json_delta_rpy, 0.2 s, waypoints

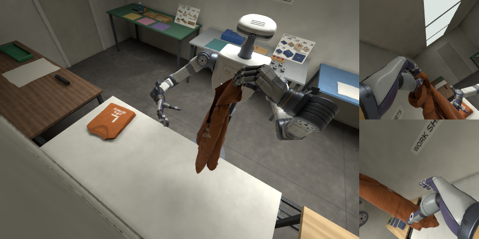R 520 -173 501, 0 100 0, 100 0 0, 96, tips 15 -12 123, 21 106 124, 4 106 125, -13 107 122, -28 104 102. L 531 81 867, -15 -81 -57, 10 56 -82, 0, tips 15 -44 122, 22 -57 126, 5 -58 126, -12 -49 121, -27 -51 109. Base. Camera 1016 132 1183, -56 -30 -77, -54 84 7

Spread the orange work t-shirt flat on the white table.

{"right": {"position": {"x": 0.0, "y": 2.1, "z": 1.0}, "rotation": {"roll": 0.0, "pitch": 0.0, "yaw": 2.5}, "grip": 0.84, "thumb": {"thumb_x": 0.0, "thumb_y": 12.0, "thumb_z": 1.0}, "index": {"index_x": 0.0, "index_y": -12.0, "index_z": 1.0}, "middle": {"middle_x": 0.0, "middle_y": -12.0, "middle_z": 0.0}, "ring": {"ring_x": 0.0, "ring_y": -12.0, "ring_z": 0.0}, "little": {"little_x": 0.0, "little_y": -9.0, "little_z": 5.0}}, "left": {"position": {"x": -3.9, "y": -3.5, "z": 0.0}, "rotation": {"roll": 0.0, "pitch": 0.0, "yaw": -1.5}, "thumb": {"thumb_x": 4.9, "thumb_y": -31.0, "thumb_z": -17.9}, "index": {"index_x": -2.7, "index_y": 23.6, "index_z": -11.5}, "middle": {"middle_x": -0.2, "middle_y": 12.3, "middle_z": -6.9}, "ring": {"ring_x": 0.0, "ring_y": -0.8, "ring_z": 0.0}, "little": {"little_x": -0.1, "little_y": -0.9, "little_z": 0.0}}}
